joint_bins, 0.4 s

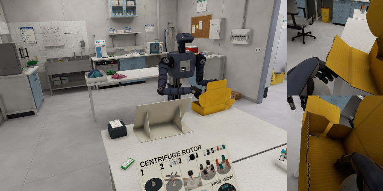R joints 38 26 -51 93 55 -63 -11, 522 -33 16, -5 4 -100, 53 85 1, 82, tips 15 -2 125, 21 95 125, 4 96 124, -13 97 121, -27 94 107. L joints -22 16 6 127 22 -55 50, 426 227 23, 30 -56 -77, -86 -51 4, 42, tips 15 -18 125, 21 -75 125, 3 -75 125, -12 -76 122, -27 -78 109. Torso joints 724. Base. Camera 1778 -1068 726, -89 31 -34, 34 94 -5

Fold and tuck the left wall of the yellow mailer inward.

128 128 128 128 128 128 128 217 128 128 128 128 128 128 128 128 128 128 128 128 128 128 128 142 120 104 144 93 98 146 111 128 128 128 129 128 129 128 128 128 128 128 128 128 128 128 128 128 128 128
